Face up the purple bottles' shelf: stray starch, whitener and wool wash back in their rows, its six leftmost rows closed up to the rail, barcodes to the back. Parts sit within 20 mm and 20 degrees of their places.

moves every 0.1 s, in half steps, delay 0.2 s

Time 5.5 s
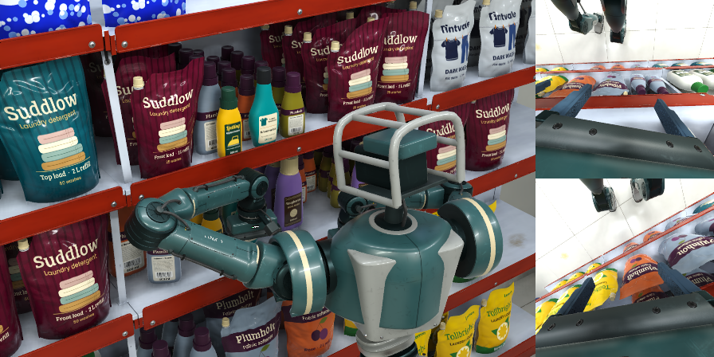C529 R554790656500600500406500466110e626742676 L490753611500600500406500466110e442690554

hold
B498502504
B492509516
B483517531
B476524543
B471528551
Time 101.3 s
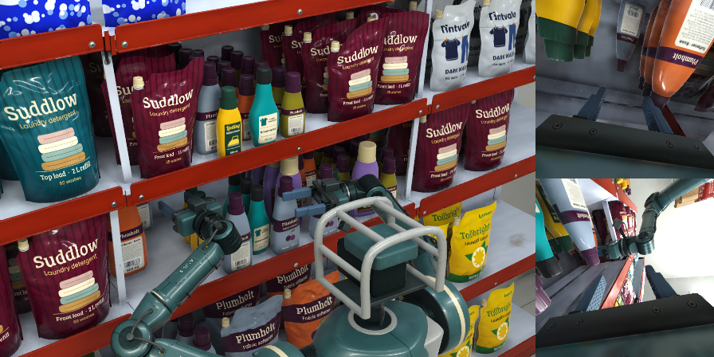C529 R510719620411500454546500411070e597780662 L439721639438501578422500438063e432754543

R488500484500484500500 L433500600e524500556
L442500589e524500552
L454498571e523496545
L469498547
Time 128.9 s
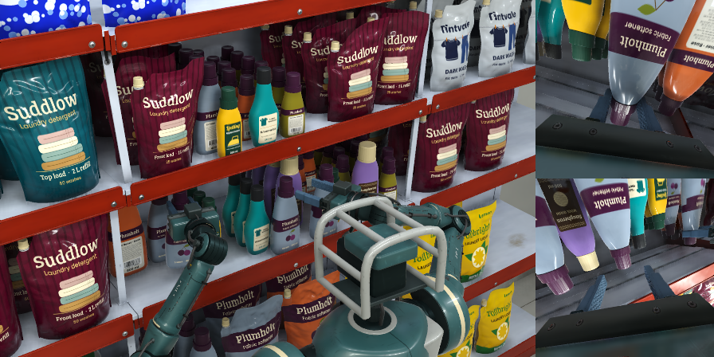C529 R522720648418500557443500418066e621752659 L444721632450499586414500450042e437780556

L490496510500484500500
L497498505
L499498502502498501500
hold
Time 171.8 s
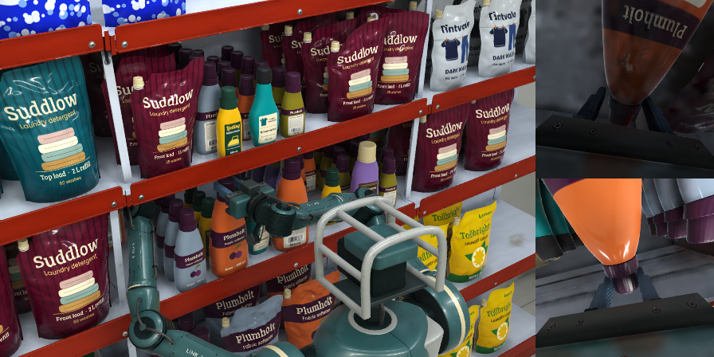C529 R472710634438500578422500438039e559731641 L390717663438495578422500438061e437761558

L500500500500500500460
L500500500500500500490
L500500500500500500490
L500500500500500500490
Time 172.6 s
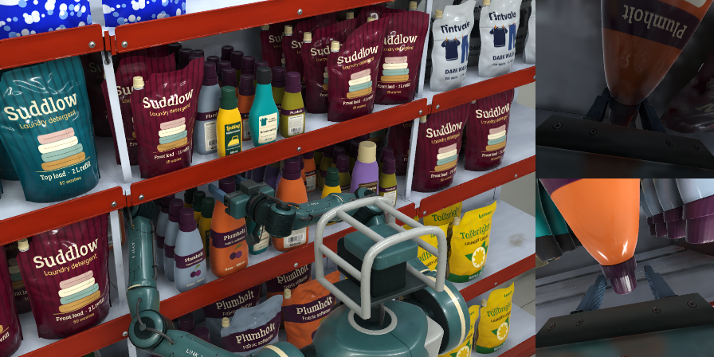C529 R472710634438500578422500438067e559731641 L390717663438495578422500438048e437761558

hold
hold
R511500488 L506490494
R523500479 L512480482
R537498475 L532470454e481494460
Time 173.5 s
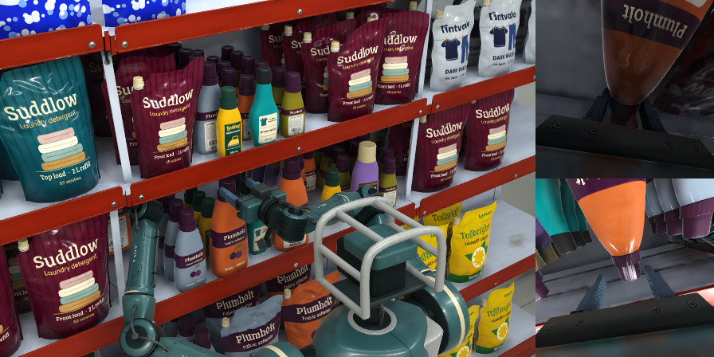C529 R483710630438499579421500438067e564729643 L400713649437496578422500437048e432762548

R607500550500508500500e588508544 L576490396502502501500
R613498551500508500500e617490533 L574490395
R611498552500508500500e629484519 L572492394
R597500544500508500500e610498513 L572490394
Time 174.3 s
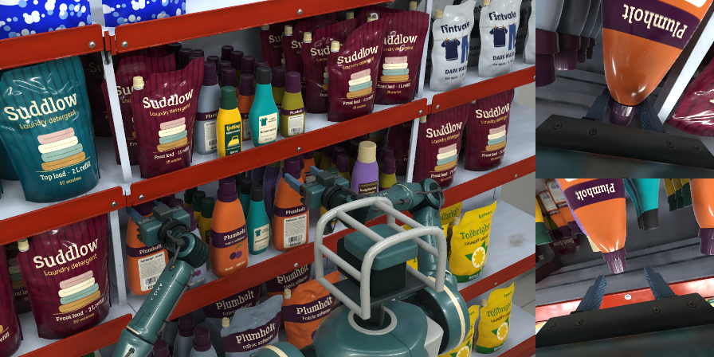C529 R520710648445499584416500445067e602731654 L430712606438496579421500438048e427763518

L555492450
L564492483502500501500
R502500501 L583492512502502501500
L600492542502504501500
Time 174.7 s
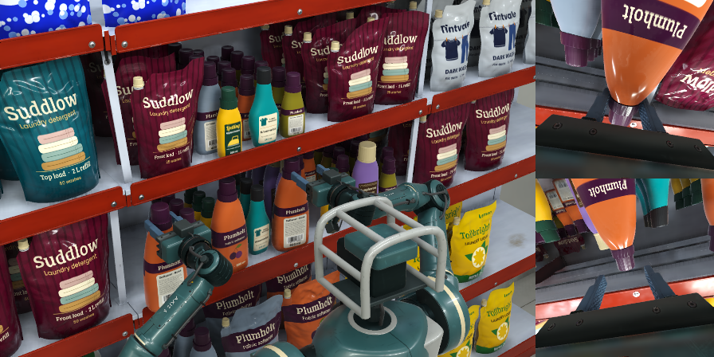C529 R522710649446499584416500446067e603731654 L443712594438496578422500438048e428759517

L608492557502504501500e526428610
R500500500 L611494564502504501500e539406586
L611494564502504501500e554392564
L609496563502506501500e564390549
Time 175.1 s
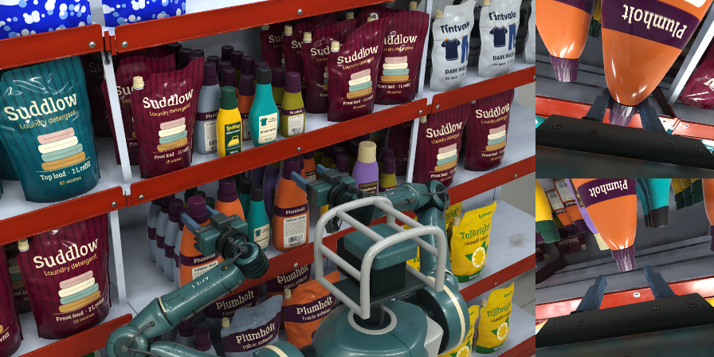C529 R522710650446499584416500446067e603731654 L465711605440495580420500440048e433744538

L604496560e573394538
L588496551500504500500e571410528
L572494540e563432519
L549494527e546454512
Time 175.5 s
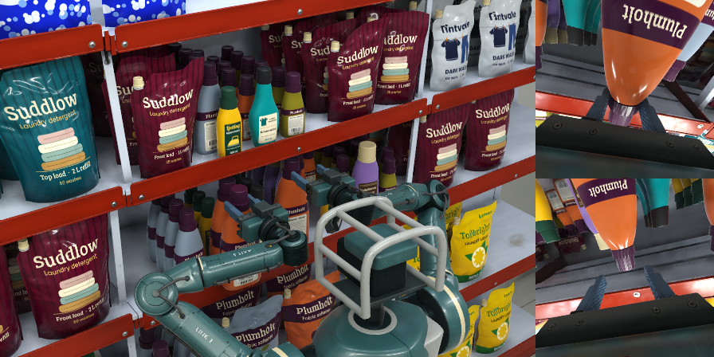C529 R522710650446499584416500446067e603731654 L487712618442495581418500442048e448723548

L530496516500502500500e527474506
L512496507e511488501
Le501496498
L500496500
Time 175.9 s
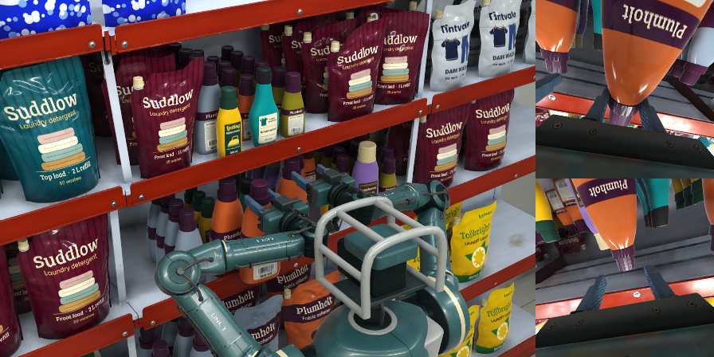C529 R522710649446499584416500446067e603731654 L494711622443496582418500443048e455716550

hold
R499500502
R493500512
R485500524
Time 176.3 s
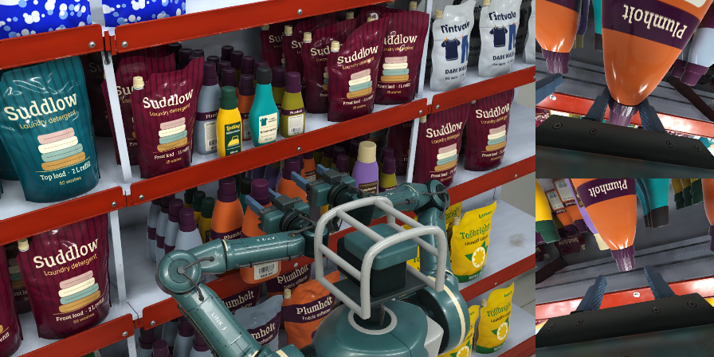C529 R522710650446499584416500446067e603731654 L494711622443496582418500443048e455716550

R476502539 L500496500502500501500
R468502549
R470500545498500499500
R474500534e496506503
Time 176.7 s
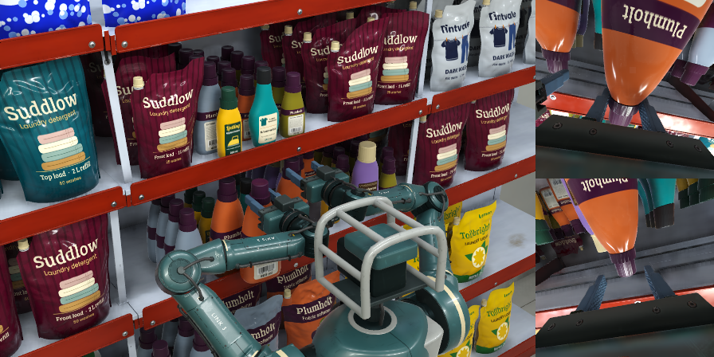C529 R517710657446500584416500446067e602735656 L494711622443495582418500443048e455716550

R483500523
R492498514
R496500507
hold
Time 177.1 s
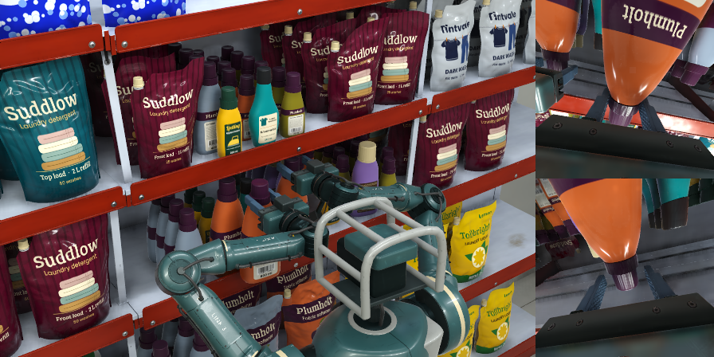C529 R513710663446500584416500446067e602736657 L494711622443495582418500443048e455716550

hold
R501498498500500500460
R501498498500500500460
R501500498502500501460
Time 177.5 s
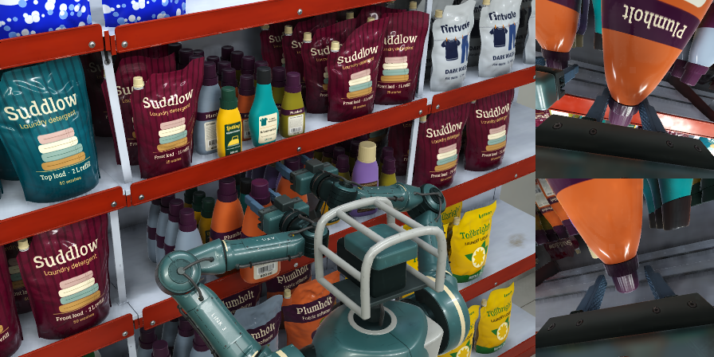C529 R513710663446500584416500446062e602736657 L494711622443495582418500443048e455716550

R501500498502500501460
R500500500500500500460
R502500501500500500490
R502500501500500500490
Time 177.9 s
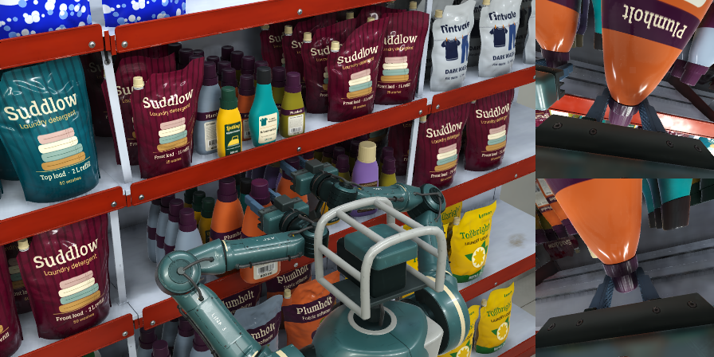C529 R513710663446500584416500446039e601736657 L494711622443495582418500443048e455716550

R502500501500500500490
hold
hold
hold
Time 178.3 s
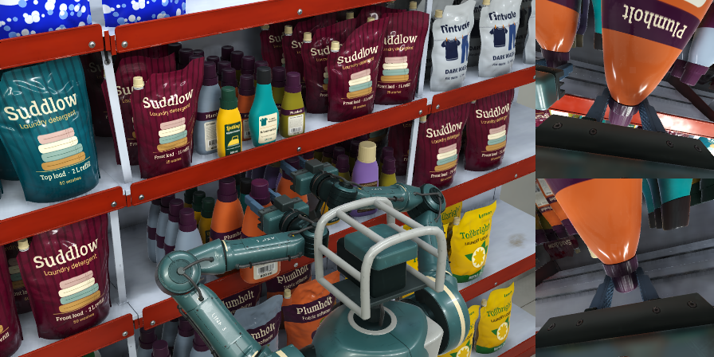C529 R513710663446500584416500446038e602736657 L494711622443495582418500443048e455716550

hold
R503488499 L508496511501502498500e509488496
R509476500 L516496525e520480497
R530466500 L529494546502504501500e530482516
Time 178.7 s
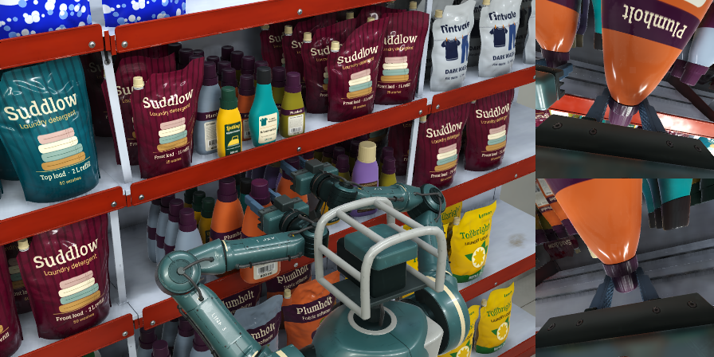C529 R513710663446501584416500446038e602736657 L494711623444496582417500444048e455715549

R557466500 L541494566502508501500e535492540
R592476503502498501500 L551494585502510501500e541500557
R617488508502498501500 L555496595502510501500e548504561
R629494510502498501500 L555498595502510501500e551508560
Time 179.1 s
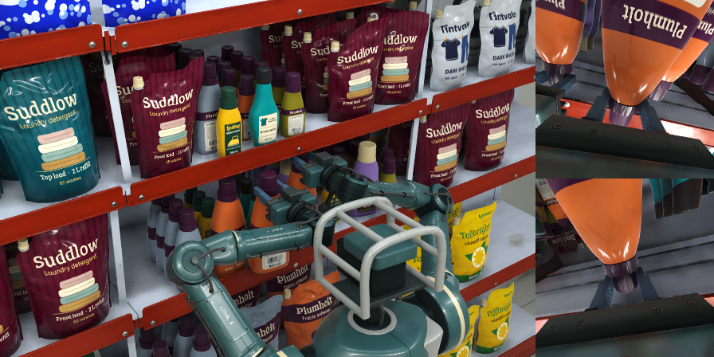C529 R524705664445501584416500445038e611736656 L502711636447496585415500447048e463713557

R626494508502498501500 L552496588502510501500
R609494505502498501500 L543496574502510501500
R588496503502498501500 L534494558
R559496501 L523494538502504501500
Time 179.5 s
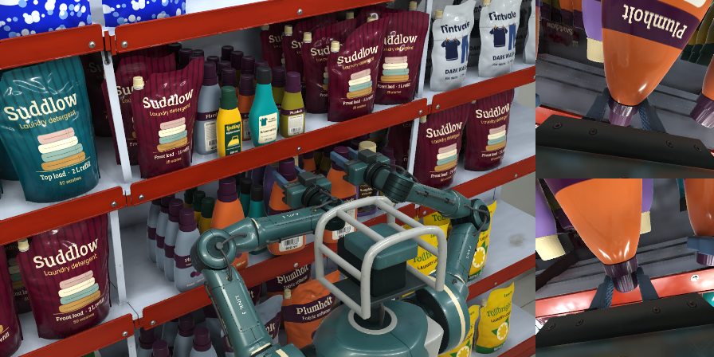C529 R550705667444501583417500444038e636746651 L513711656453495588412500453048e473715569

R537496500 L513496521502504501500
R516496500 L503496506
hold
L499494497
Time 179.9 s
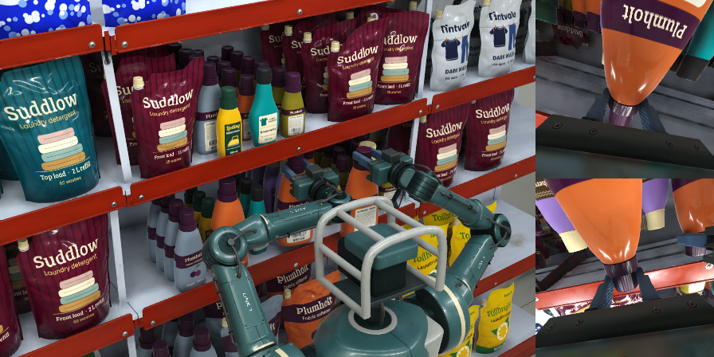C529 R559705667443501582418500443038e644751647 L517712662455495589411501455048e477717572

hold
hold
hold
L502496497
